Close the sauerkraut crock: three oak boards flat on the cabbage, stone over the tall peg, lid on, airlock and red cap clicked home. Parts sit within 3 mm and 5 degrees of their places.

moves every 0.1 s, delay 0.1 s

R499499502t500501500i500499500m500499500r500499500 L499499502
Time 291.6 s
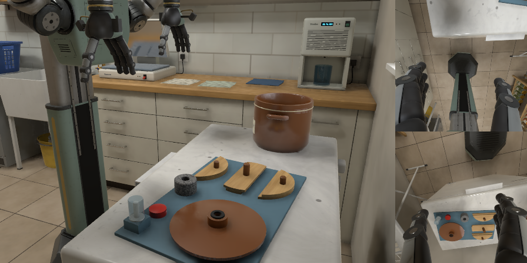C519 R445531455500600500548500588126t500425645i523574647m500574647r477574647e372437464 L480525553500600500453500412126t500576645i523426647m500426647r477426647e491436627

Rt500499498i500496500m500496500r500496500
Rt500511504i500481505m500481505r500481505
R500499501t500524507i500479505m500479505r500479505
Rt500525507i500479504m500479504r500479504 L500500501
Rt500520504i500478502m500479502r500478502
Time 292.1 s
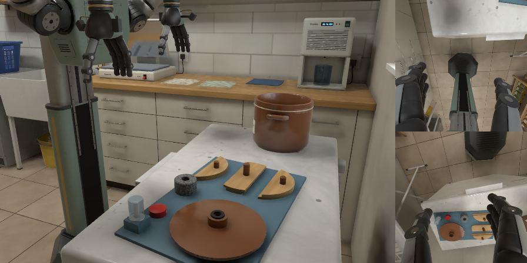C519 R445531455500600500548499588102t500437649i523557651m500557651r477557651e372437464 L480525553500600500453500412126t500576645i523426647m500426647r477426647e491435627

Rt500513502i500478501m500483501r500478501
Rt500510500i500479499m500486499r500479499
Rt500509499i500479498m500490498r500479498 L499499502
Rt500510498i500479496m500493498r500479496
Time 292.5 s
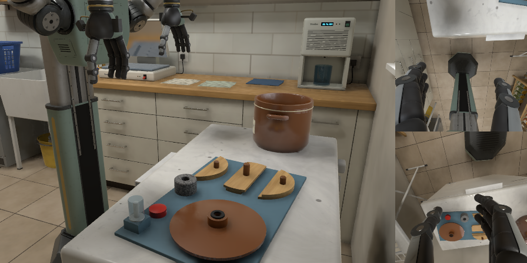C519 R445531455500600500548499588066t500453652i523532652m500537652r477532652e372437464 L480525553500600500453500412126t500576645i523426647m500426647r477426647e491436627

Rt500512497i500480495m500493497r500480495
Rt500513496i500480493m500493497r500480493
Rt500513495i500481492m500493497r500481492
Rt500511496i500482491r500482491
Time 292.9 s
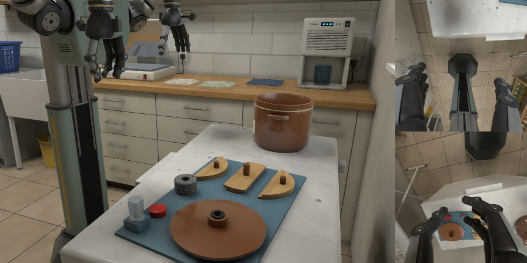C519 R445531455500600500548499588044t500467649i523508646m500528648r477508646e372437464 L480525553500600500453500412126t500576645i523426647m500426647r477426647e491435627

Rt500507497i500485491r500485491
R499499502i500489492r500489492
R499498503i500493493r500493493
R499498503i500495494r500495494
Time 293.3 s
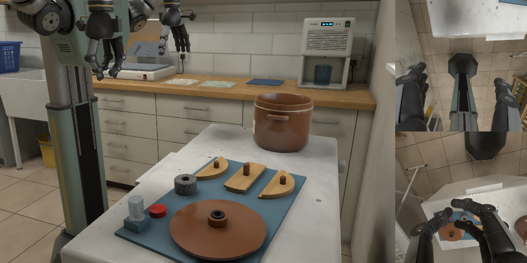C519 R445531455500600500548499588033t500475645i523492637m500525647r477492637e372437464 L480525553500600500453500412126t500576645i523426647m500426647r477426647e491435627

Ri500496494r500496494
Ri500497494r500497494
Ri500497494r500497494
Ri500498494r500498494 B500500501
Ri500498494r500498494 B501500506
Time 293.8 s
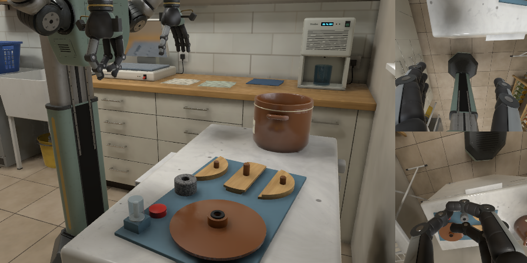C519 R445531455500600500548499588032t500475645i523485627m500525647r477485627e372436464 L480525553500600500453500412126t500576645i523426647m500426647r477426647e491435627

Ri500498494r500498494 B502499515
Ri500498494r500498494 B503498525
Ri500499496r500499496 B505497534
B506497543
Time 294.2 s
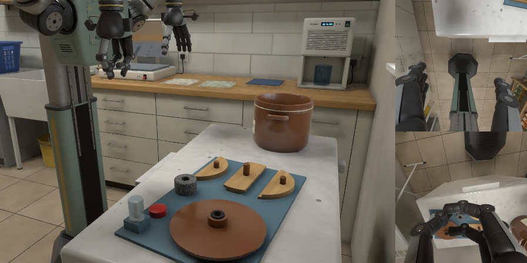C519 R452531458500600501543499590032t500475645i523483619m500525647r477483619e377436463 L482525558500600500458500409126t500576645i523426647m500426647r477426647e490435631

B507497552
B508497559
B510496566
B510496570
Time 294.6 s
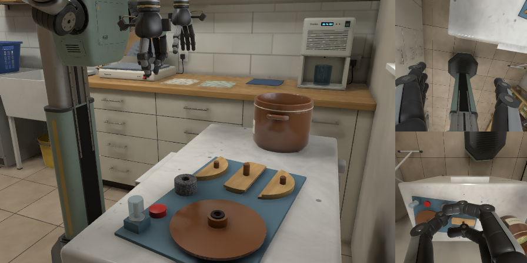C519 R476531468500600501528499596032t500475645i523482618m500525647r477482618e399436461 L489525572500600500473500404126t500576645i523426647m500426647r477426647e484436644

B510495574
B511495578
B511495580
B511496581
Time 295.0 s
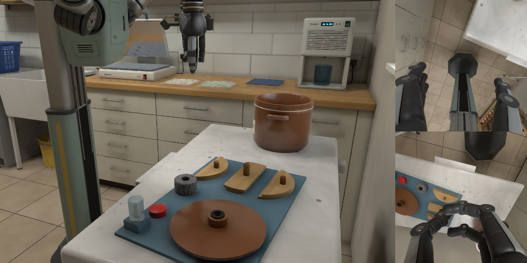C519 R504531488500600501505499600032t500475645i523482618m500525647r477482618e430436464 L493525592500600500496500400126t500576645i523426647m500426647r477426647e473436661

B511495579
B511495577
B511496573
B510496569
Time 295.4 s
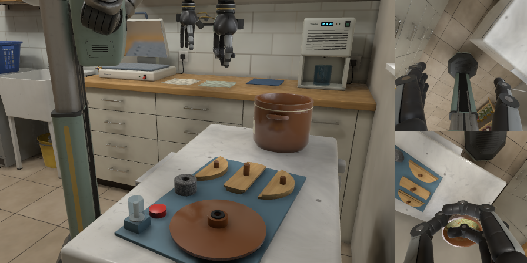C519 R528531516500600500481500598032t500475645i523482618m500525647r477482618e463436475 L493525614500600500520500402126t500576645i523426647m500426647r477426647e456436677

B509496563
B507496557
B506497548
B505498539
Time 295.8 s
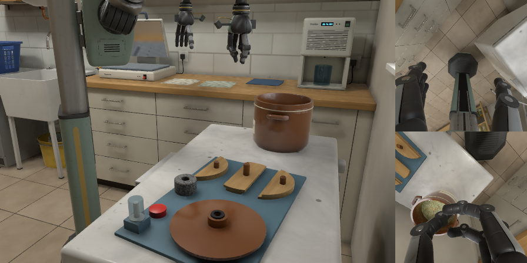C519 R542531541500600500463500593032t500475645i523482618m500525647r477482618e486436489 L489525631500600499537500407126t500576645i523426647m500426647r477426647e441435686

B505498530
B503498522
R499499500 B502499512
hold
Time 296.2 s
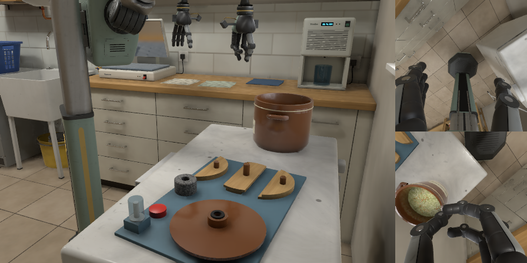C519 R546531553500600500456500590032t500475645i523482618m500525647r477482618e497436498 L486525639500600499545499411126t500576645i523426647m500426647r477426647e432435690

hold
hold
hold
hold
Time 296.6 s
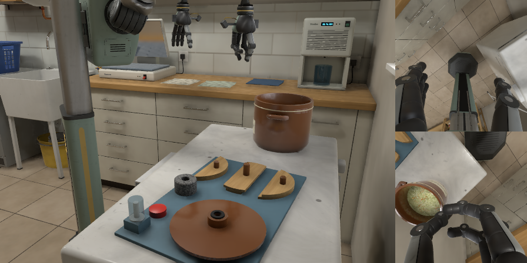C519 R546530553500600501456499590032t500475645i523482618m500525647r477482618e497436499 L486525638500600500545500411126t500576645i523426647m500426647r477426647e432435690

R496504491500501500500
R492510479500502499500
R487516466501506498500
R484520457501510497500
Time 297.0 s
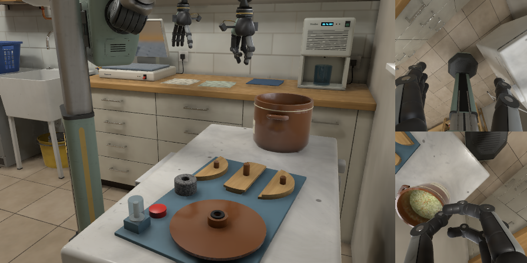C519 R545534547501600501458500591032t500475645i523482618m500525647r477482618e496438494 L486525639500600499545500411126t500576645i523426647m500426647r477426647e432436690

R482523451501514495500
R482525449501517494500
R483524454501517495500e473536458
R484522459500516496500e469512475
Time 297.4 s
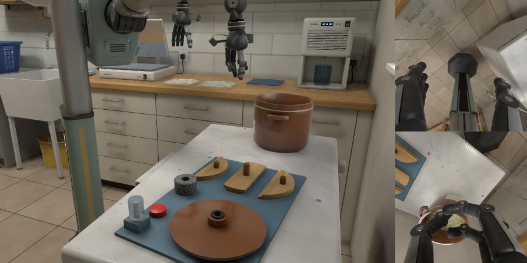C519 R539543528507600503476499597032t500475645i523482618m500525647r477482618e487453472 L486525638500600500545500411126t500576645i523426647m500426647r477426647e432436690

R484521459499516495500e464493486
R482522454499517495500e461491487
R480525450499518495500e462493489
R480527446499520494500
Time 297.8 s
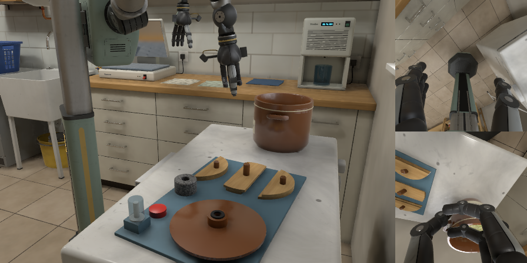C519 R532555507515599500503499600032t500475645i523482618m500525647r477482618e472455463 L486525639500600499545499411126t500576645i523426647m500426647r477426647e432436690

R480528445498520494500
R480528447498520495500
R480527449498519495500
R481526450497518495500
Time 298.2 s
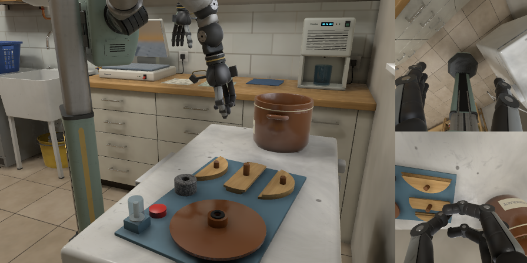C519 R525568483522597492533500594032t500475645i523482618m500525647r477482618e457452460 L486525638500600500545500411126t500576645i523426647m500426647r477426647e432436690

R482524454497516495500
R484521459498512496500
R487516466499507498500
R491511475499503499500
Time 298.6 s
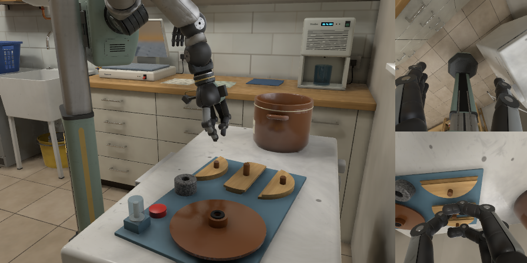C519 R518578463526595484552500585032t500475645i523482618m500525647r477482618e451453459 L486525638500600500545500411126t500576645i523426647m500426647r477426647e432436690

R494508484499501500500
R496503493
hold
hold
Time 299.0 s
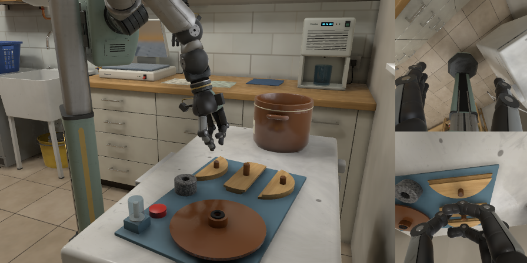C519 R517581457526595483553500585032t500475645i523482618m500525647r477482618e450454458 L486525638500600500545500411126t500576645i523426647m500426647r477426647e432436690

R499499501
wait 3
R500499501
hold
hold
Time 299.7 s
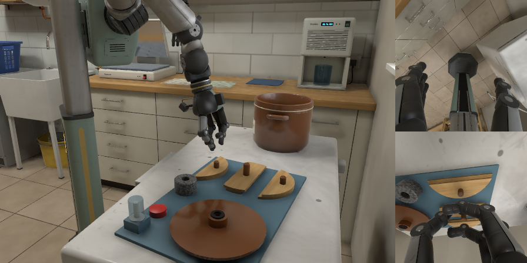C519 R517581457526595483553500585032t500475645i523482618m500525647r477482618e451454458 L486525638500600500545500411126t500576645i523426647m500426647r477426647e432436690

hold
R497509501
R495519502
R496523502
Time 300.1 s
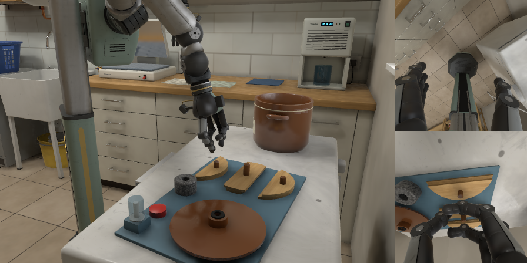C519 R516584457526595483553500585032t500475645i523482618m500525647r477482618e452455458 L486525639500600500545500411126t500576645i523426647m500426647r477426647e432436690

R498523501
R500521500
R501518499500501500500
R501510500
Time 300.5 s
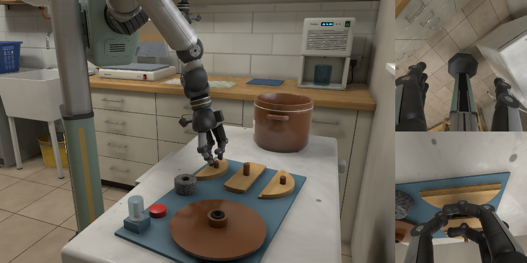C519 R517594457526595483553500585032t500475645i523482618m500525647r477482618e457461455 L486525638500600500545500411126t500576645i523426647m500426647r477426647e432436690

hold
hold
R498498501
hold
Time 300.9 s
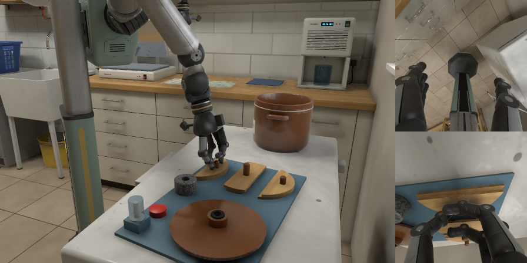C519 R517596457526595483554500584032t500475645i523482618m500525647r477482618e459463455 L486525638500600500545500411126t500576645i523426647m500426647r477426647e432436690

hold
Rt500507500m500497501
Rm500492498
Rt500507500
Rt500505500m500492498
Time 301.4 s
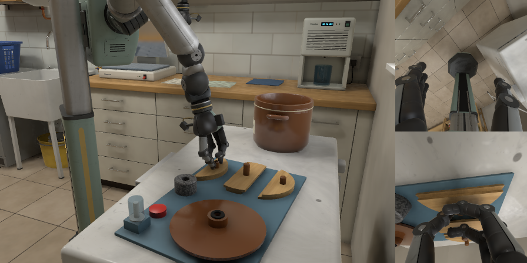C519 R517596457526595483554500584023t500480645i523482618m500521647r477482618e459463455 L486525638500600500545500411126t500576645i523426647m500426647r477426647e432436690

Rm500492498
Rm500492497
Rm500493497
Rm500493497
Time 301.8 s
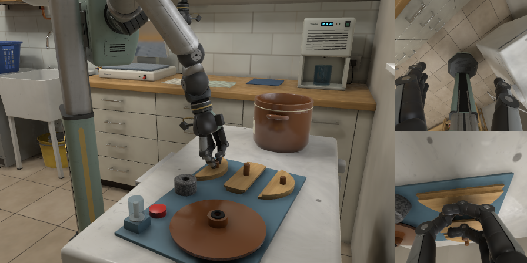C519 R517596457526595483554500584013t500483645i523482618m500514644r477482618e459463455 L486525638500600500545500411126t500576645i523426647m500426647r477426647e432436690

Rt500503499m500493497
Rt500504498m500493497
Rt500505498
Rt500506497
Rt500507497
R499496500
R499492501
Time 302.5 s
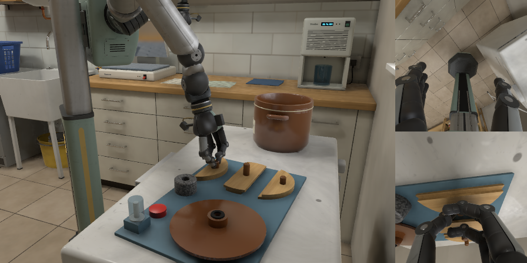C519 R517596457526595483554500584012t500483645i523482618m500513644r477482618e459463455 L486525638500600500545500411126t500576645i523426647m500426647r477426647e432436690

R500484502
R502475505500498499500
R507468511500491499500
R511465516500483500500
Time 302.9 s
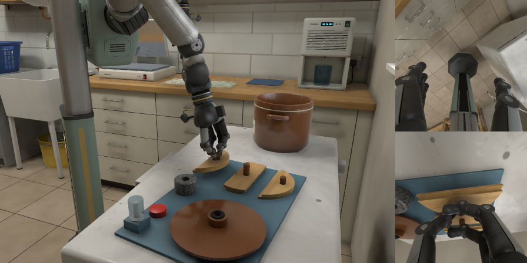C519 R518588459527595484552500586011t500484645i523482618m500513644r477482618e456460456 L486525638500600500545500411126t500576645i523426647m500426647r477426647e432436690

R513469518500475501500
R512475516500471500500
R512478515500469500500
R511479515501468500500e495494503
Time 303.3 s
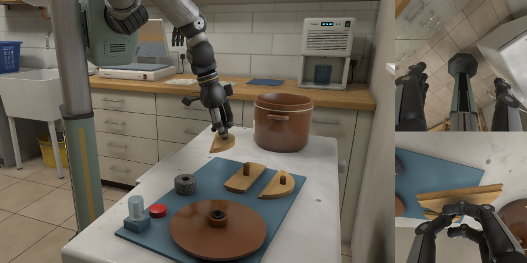C519 R524576466531595495516501599011t500484645i523482618m500513644r477482618e451452459 L486525639500600500545500411126t500576645i523426647m500426647r477426647e432436690

R511479515501468500500
R511479514500469500500
R511479515500469500500
R512479515500468500500
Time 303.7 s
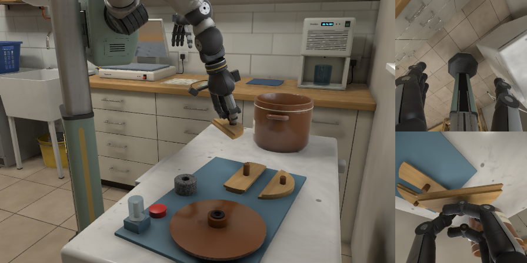C519 R529567473529595510468500595011t500484644i523482618m500513644r477482618e450449461 L486525638500600500545500411126t500576645i523426647m500426647r477426647e432435690

R512480515500468499500
R512481516500469499500
R513482517500468500500
R514483518500468500500
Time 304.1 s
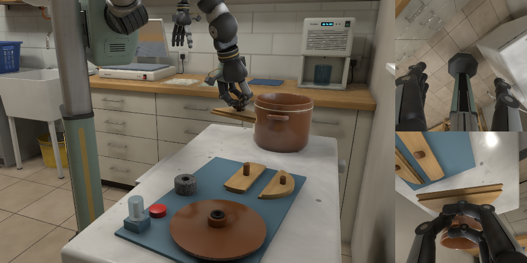C519 R535559480522595522428501569011t500484644i523482618m500513644r477482618e454446463 L486525638500600500545500411126t500576645i523426647m500426647r477426647e432436690

R515485519500468500500
R515486519500469500500
R516487520500469500500
R515489520500469500500
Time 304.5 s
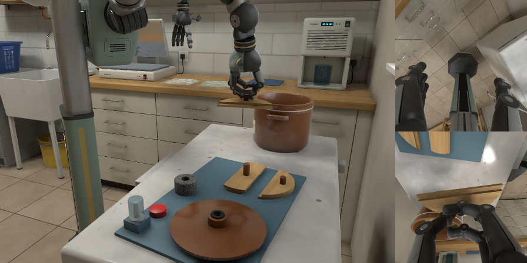C519 R542552489509595529404500528011t500484644i523482618m500513644r477482618e465444467 L486525638500600500545500411126t500576645i523426647m500426647r477426647e432435690

R516491521500468500500e536493522
R516492522500468499500e537493527
R517493523501468499500e538494530
R517495522501469500500
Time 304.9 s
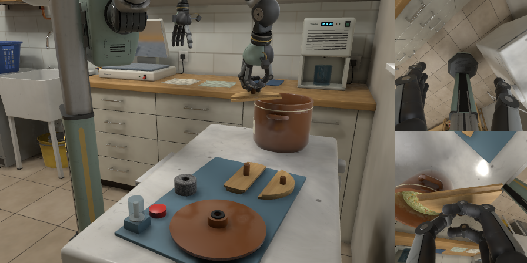C519 R548549497496595530401500486011t500484644i523482618m500513644r477482618e479441477 L486525638500600500545500411126t500576645i523426647m500426647r477426647e432436690

R517497522500469500500
R517498523500468499500
R517499523500468499500
R517501524500469499500e532508533
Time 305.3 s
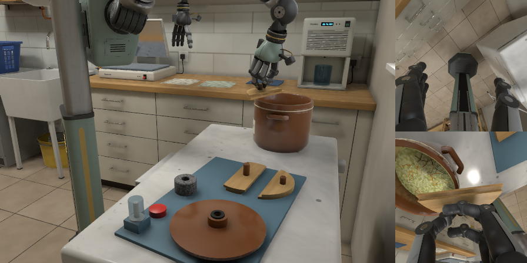C519 R557548508481595524423501436011t500484644i523482618m500513644r477482618e495439492 L486525638500600500545500411126t500576645i523426647m500426647r477426647e432436690

R519502526500472499500e530513529
R520502527500476500500e528515529
R517502523500485500500e522514523
R512502518501493499500e515512513
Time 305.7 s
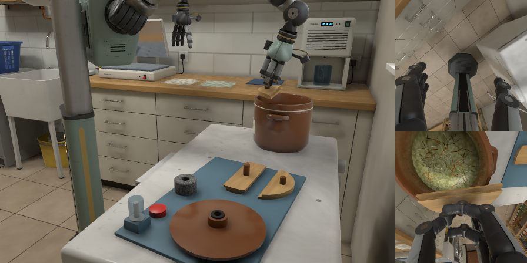C519 R565550519473595515453500412011t500484644i523482618m500513644r477482618e507443506 L486525638500600500545500411126t500576645i523426647m500426647r477426647e432436690

R505500510e509508506
Re504503503
hold
hold
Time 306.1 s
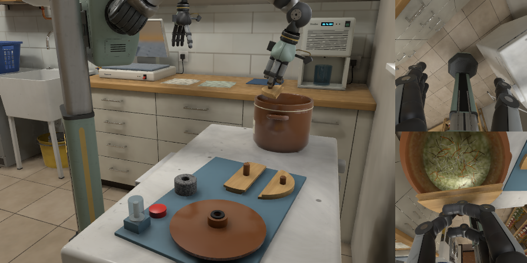C519 R568550523473595514456501410011t500484644i523482618m500513644r477482618e511445509 L486525638500600500545500411126t500576645i523426647m500426647r477426647e432435690

hold
R499499501499500500500
R498503501
R497509502499500499500
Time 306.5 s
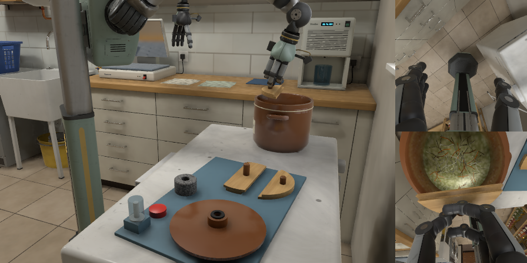C519 R568550523473595514456501410011t500484644i523482618m500513644r477482618e511445510 L486525638500600500545500411126t500576645i523426647m500426647r477426647e432436690

R496516502499500498500e505512492
R495521502498500497500e506515490
R496524501
R496523502499501499500
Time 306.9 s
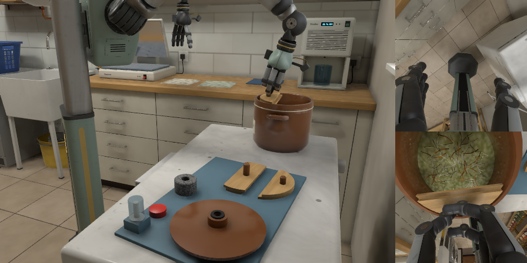C519 R567557523475596512456500410011t500484644i523482618m500513644r477482618e512449507 L486525638500600500545500411126t500576645i523426647m500426647r477426647e432436690

R496521502
R497516501500500499500
R497510501
hold
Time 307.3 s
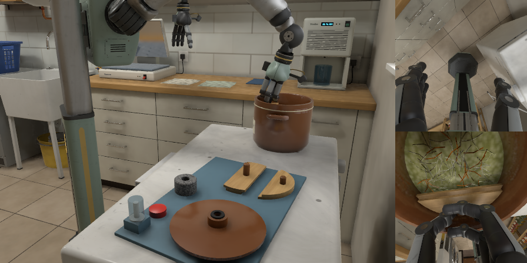C519 R566568524476597511456500410011t500484644i523482618m500513644r477482618e514454506 L486525639500600500545500411126t500576645i523426647m500426647r477426647e432436690

R498499500
hold
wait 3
R498498501
hold
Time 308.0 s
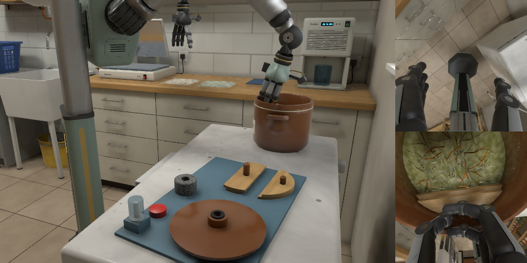C519 R566568524477597512456500410011t500484644i523482618m500513644r477482618e515454505 L486525638500600500545500411126t500576645i523426647m500426647r477426647e432436690

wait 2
R498499500
R497501501
R496503501
R497504501
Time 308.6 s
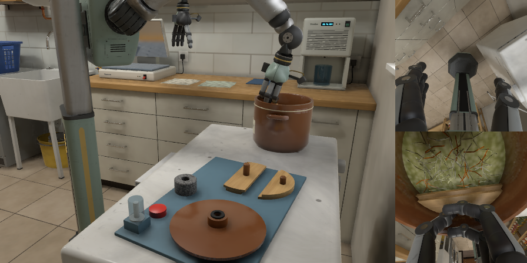C519 R566569524477597512456500410011t500484644i523482618m500513644r477482618e515454505 L486525638500600500545500411126t500576645i523426647m500426647r477426647e432436690

R498504501
R498503501
R498502500
R498501500
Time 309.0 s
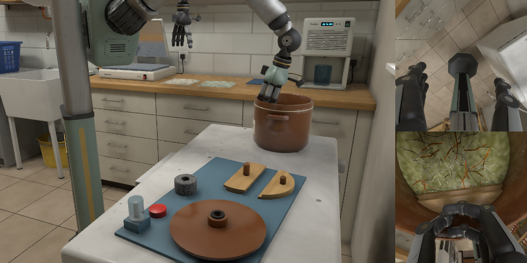C519 R565571524477597511456500410011t500484644i523482618m500513644r477482618e515455505 L486525638500600500545500411126t500576645i523426647m500426647r477426647e432436690

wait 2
Rt500498500m500497499
Rt500493500m500503499
Rt500494499
R499499501t500495498m500503499
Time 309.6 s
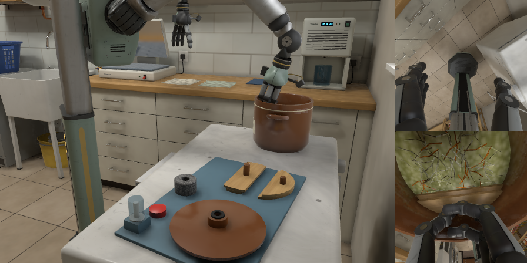C519 R565571524477597511456500410014t500482645i523482618m500513643r477482618e515456505 L486525638500600500545500411126t500576645i523426647m500426647r477426647e432436690

Rt500495500m500505501
Rt500497501m500508502
hold
Rm500505502
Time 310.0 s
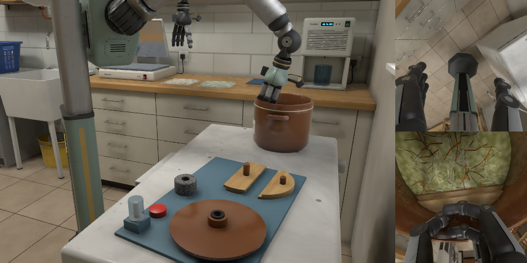C519 R565572524477597512456500410025t500476644i523482618m500518644r477482618e515456505 L486525638500600500545500411126t500576645i523426647m500426647r477426647e432436690

hold
hold
R498487500m500501501
R498475499m500501501
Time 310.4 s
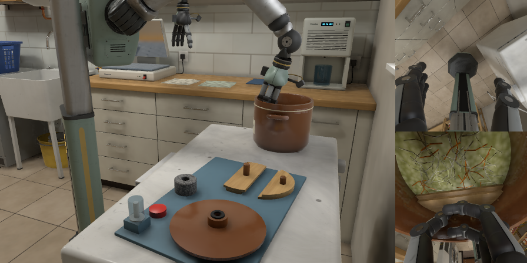C519 R565571524477597512456500410030t500475645i523482618m500524645r477482618e515456505 L486525638500600500545500411126t500576645i523426647m500426647r477426647e432436690

R497469494
R496469487
R495474480499500499500
R494480473499500498500
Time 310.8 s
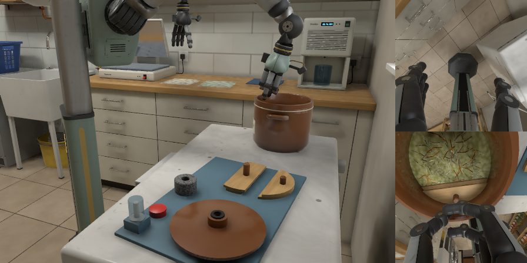C519 R565558520477597511456500410031t500475645i523482618m500525646r477482618e511449504 L486525639500600500545500411126t500576645i523426647m500426647r477426647e432436690

R493487465498500497500
R491491460497500495500
R490496458496500493500
R490501457495501491500
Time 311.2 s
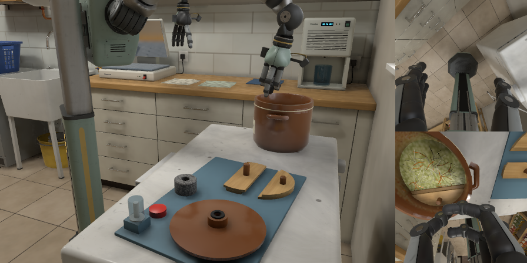C519 R562554504484598509456500410031t500475645i523482618m500525646r477482618e504444498 L486525638500600500545500411126t500576645i523426647m500426647r477426647e432436690

R489508454495501491500
R489513452494501490500
R489519448494500489500
R488523447494500489500
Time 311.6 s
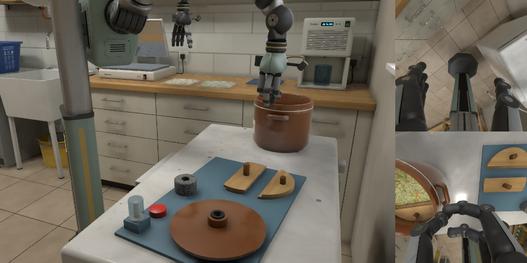C519 R559558483498600501454500411031t500475645i523482618m500525646r477482618e495443487 L486525638500600500545500411126t500576645i523426647m500426647r477426647e432436690

R488527446493501488500
R488528447493501488500
R488528448494501488500
R489527450494501489500
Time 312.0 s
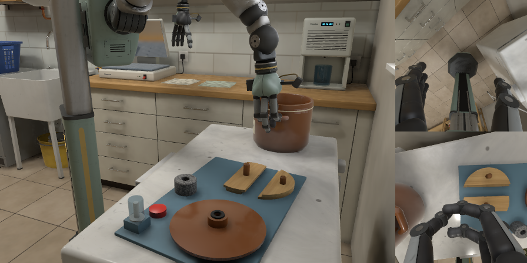C519 R555569461513599493454500411031t500475645i523482618m500525646r477482618e487448476 L486525638500600500545500411126t500576645i523426647m500426647r477426647e432436690

R490525456495501491500
R492520463496500493500
R493515472
R495510480
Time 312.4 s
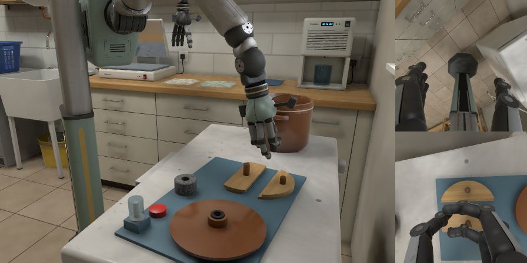C519 R552581440527595486453500412031t500475645i523482618m500525646r477482618e483455468 L486525638500600500545500411126t500576645i523426647m500426647r477426647e432436690

R497504490499500499500
hold
hold
hold
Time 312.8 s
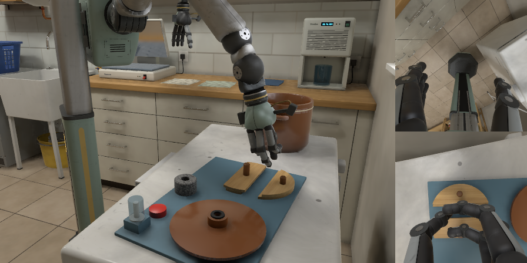C519 R551584436527595485453500412031t500475645i523482618m500525646r477482618e483458467 L486525638500600500545500411126t500576645i523426647m500426647r477426647e432436690

R505506497500501500500
R512514494
R513518494
R511518494
